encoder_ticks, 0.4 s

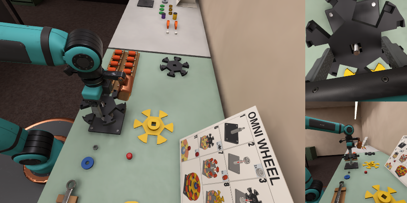R joints -11 -21 123 0 78 15, 424 72 117, 0 0 -100, 6 100 0, 86. Camera 590 -260 581, 3 60 -80, 100 2 5
1920,1803,3452,2048,2938,2217,86

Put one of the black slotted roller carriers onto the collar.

1921,1814,3505,2048,2873,2216,76
